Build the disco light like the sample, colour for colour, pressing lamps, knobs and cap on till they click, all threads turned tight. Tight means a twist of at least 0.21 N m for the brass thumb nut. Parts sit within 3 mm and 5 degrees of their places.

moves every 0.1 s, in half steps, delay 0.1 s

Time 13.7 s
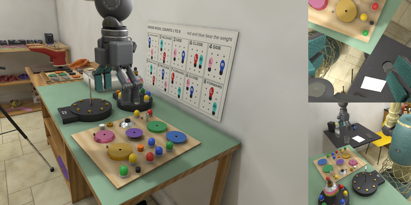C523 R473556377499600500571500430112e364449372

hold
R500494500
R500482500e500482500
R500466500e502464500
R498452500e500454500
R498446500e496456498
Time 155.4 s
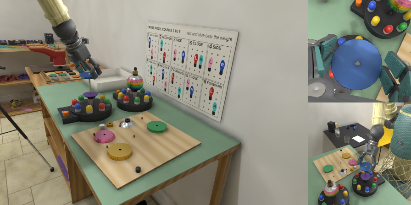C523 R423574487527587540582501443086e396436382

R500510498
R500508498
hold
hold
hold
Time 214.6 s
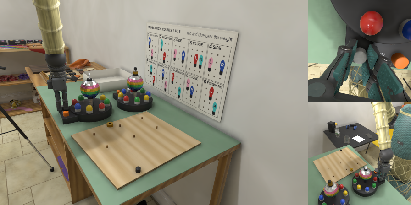C523 R390612475501600501542500409021e412457407

R498522498
hold
hold
R498508498e512508503
R498498498e512504495
R498496498e506500496
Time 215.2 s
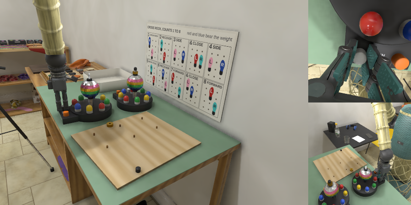C523 R390612475501600500542500409020e413458407

Re502500498
hold
hold
R498496498498500502518
hold
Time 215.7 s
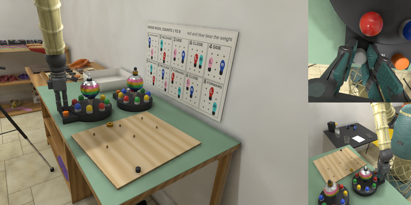C523 R390612475500600500542500409020e413458407

hold
hold
R500496500
R502476498
R506452494
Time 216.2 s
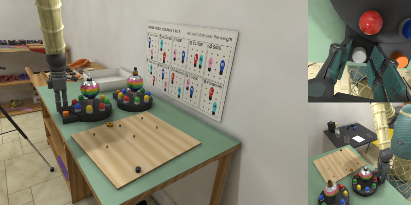C523 R390610474500600499542500409038e414457405

R519434483502498500500
R536432472
R554448457500498500500e540476422
R567468447498496500504e548488424
R577486444e552496429
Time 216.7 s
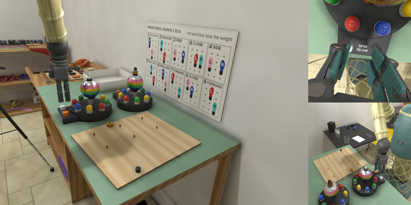C523 R399596467500600500544501410039e422450386

R583498444498498500500e552502433
R587502452500496498500e549508438
R590502461500496498505e549514442
R594502469e549518448
R597504477498498500500e548522454
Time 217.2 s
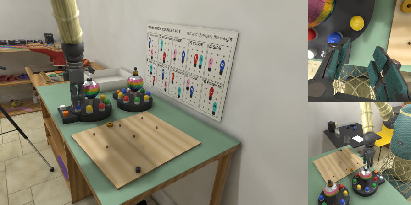C523 R422595454500600500546501411047e436453368

R599508487498496498500e548528464
R596514493500496498500
R586530496500496498500
R572544498
R548546499
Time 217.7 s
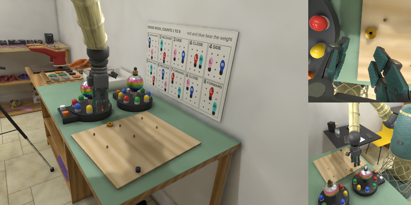C523 R449602450499600500549500413047e449462363

R526534501500498498500
R510516501
R502504500
hold
hold
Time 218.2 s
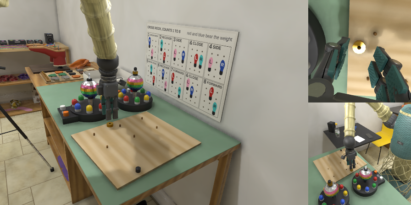C523 R453606450500600500550500413047e450464365

hold
hold
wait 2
R498522502e509514511
R498544502
R500550500
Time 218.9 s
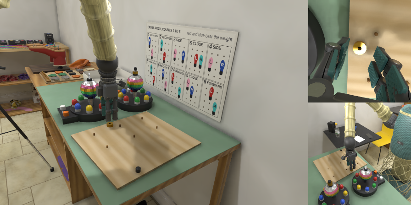C523 R452611451500600500550500413047e452467367

R500540500
R498526500
R498516500
hold
R500502500
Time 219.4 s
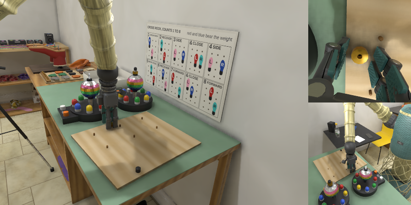C523 R452618451500600500550500413047e452469372

hold
R500500500500500500460
R500500500500500500460
R498500500500500500460
hold
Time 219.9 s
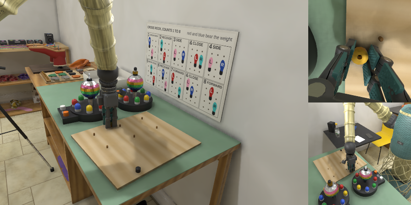C523 R452618451500600500550500413025e452469372

R500490500
R500476500
R500452502500496500500e500486466
R498430502500492500500e499480452
R496414504500484500500e497476446
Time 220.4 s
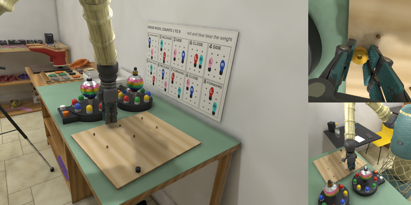C523 R452608451500600500552500415025e452466365

R494404508500476500500e495476446
R487404517500470500500e494482454
R479408527498466500500e494488470
R470416538498464502500e493490490
R461426550500462502500e492492508
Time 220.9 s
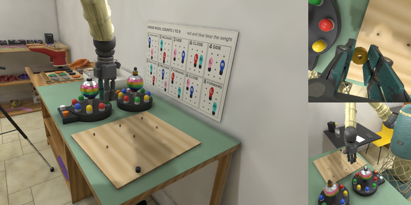C523 R447582458500600500576500435025e450461355

R455438558500462500500e491496524
R451444564500464500500e490500536
R446448569500464500500e488500543
R444452571500464500500e488502547
R444456571502464500500
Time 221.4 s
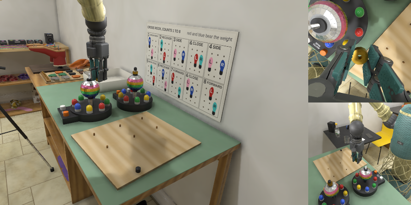C523 R433567475500600499594499465025e446461365

R444462571502464500500
R451470564500466500500
R457480554500472500500e492512546
R470490538502480502500
R485494521502488502500
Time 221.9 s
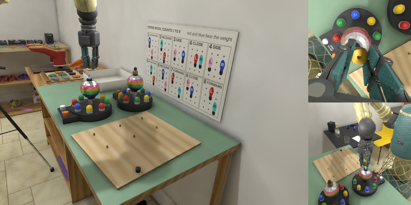C523 R423562490500600500599500490025e443463378

R494496508
R496498504500498500500
hold
hold
hold
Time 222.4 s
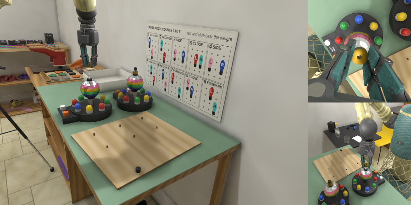C523 R422561490500600500600500492025e443463379

hold
R499510488
R499522476
R501522472
R501518478
R499514488
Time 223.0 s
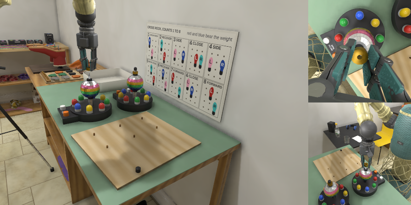C523 R422565486500600500600500492025e444463376

R498512496
R500510500
R500510500
R500506500
hold
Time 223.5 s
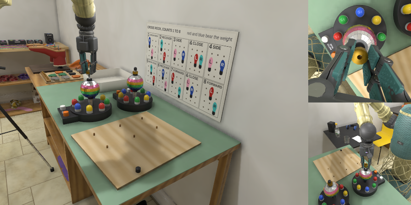C523 R422569485500600500600500491025e445463377

hold
R498500500500456498500e526524495
R498500500500410498500
R502502500500392500500
R500500500500392502500e548554493
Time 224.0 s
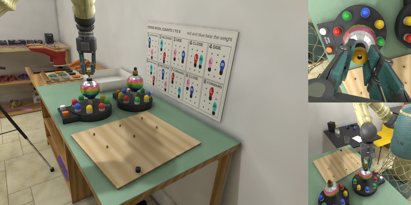C523 R422569485500600500594500533025e451470376

R500500500500392500500
R500500500502392500500e542552496
R498500500500392500500
R500500500500392500500e534550500
R500500500500392500500
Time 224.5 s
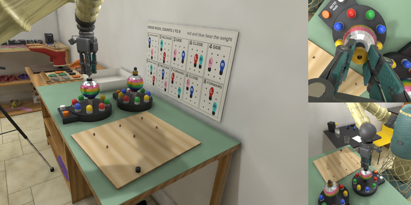C523 R422568485500600500513500599025e462484375

R500500500500392500500e528546499
R498500500502392500500
R498500500502390500500e524544501
R500500500500392500500
R500500500500392500500e520540503
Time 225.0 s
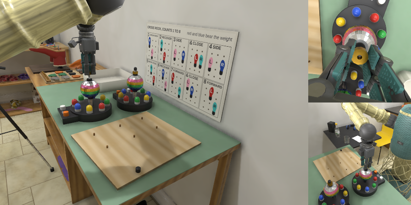C523 R422569485500600500423500564025e468495375

R498500500500392500500
R500500500500396500500e516536503
R500500500500424500500
R500500500500452500500
R498500500500468500500
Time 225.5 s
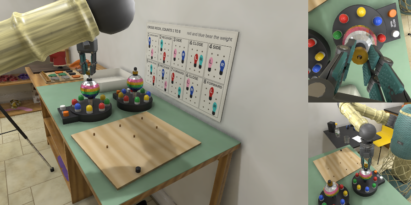C523 R422569485500600500400500495025e472502376

R498500500500470500500e504514502
R500500500500470500500
R500500500500472500500e506518502
R498498500500472500500e520556507
R500508500500480500500e524572509
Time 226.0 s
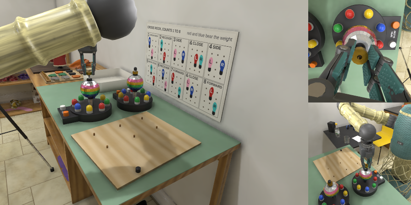C523 R422568485500600500405500467025e474509376

R502520500500492500500e514548507
R498524500e506522502
R498522500500500498500
R500516500
hold
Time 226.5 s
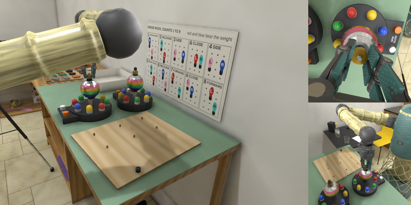C523 R422573485500600500408500461025e476516377

hold
R500504500500544500506
R500504500500588500500e494480498
R500504500498608500500
R500504500498610500500e492476500
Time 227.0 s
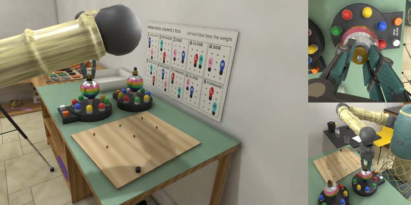C523 R422573485500600500400500501025e475512377

R500504500500608500500
R500504500500608500500e492474496
R500504500500610500500
R500504500500610500500e490470497
R500504500498608500500
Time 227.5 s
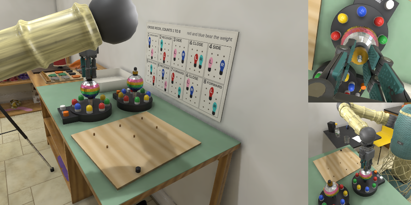C523 R422573485500600500455500589025e472505376

R500504500498608502500e486466497
R500504500500610500500e486470497
R500504500500610500500
R500504500498608500500e482464501
R500504500498608500500
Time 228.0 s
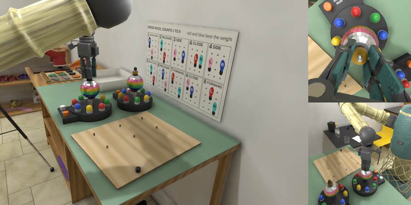C523 R422573485500600500541500591025e468496376

R500504500498610500500e480462501
R500502500498610500500
R500502500498610500500e476460503
R500502500498610500500
R500502500500612500500e470454502
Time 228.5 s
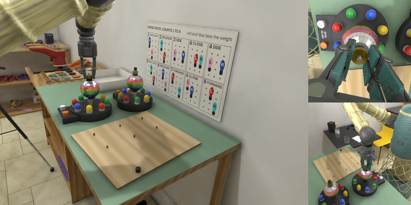C523 R422574485500600500600500504025e462484376

R500502500500614500500
R500502500498614500500e462452506
R500502500498612500500
R500502500498612500500e456450508
R500502500500612500500
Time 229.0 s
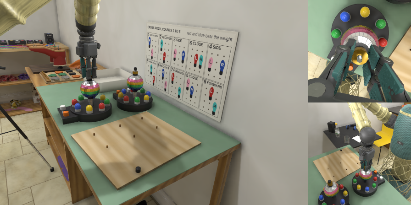C523 R422574485500600500562500422025e452471377

R500502500500612500500e445448511
R500502500498612500500e441450513
R500502500498612500500e437448517
R500502500498614500500e429448520
R500502500498614498500e423448522
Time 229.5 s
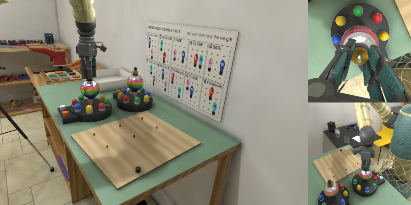C523 R422574485499600500463500407025e436457381

R500500502498612498500
R500500502500598498500e427458522
R500500502500558498500
hold
hold
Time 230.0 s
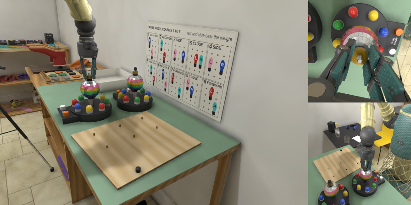C523 R422574485500600500408500460025e422449385

R500500500500498500512
hold
hold
hold
hold
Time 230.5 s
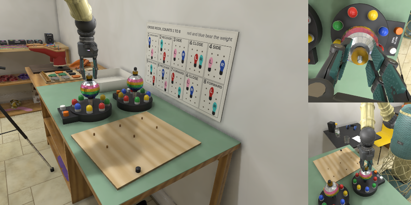C523 R422574485500600500409500459037e422450385

R500500502500466500500
R500500500500422500500e555530483
R502502500500396500500e575544478
R502502498500388500500e579550478
R498500500500388500500
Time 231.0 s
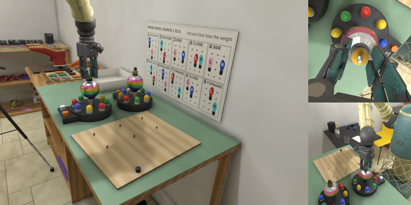C523 R422574485500600500465500406037e436458381

R498500500500388500500e569554484
R500500500500388500500
R502500500500388500500e561556487
R498500500500388500500
R498500500500388500500e551556491
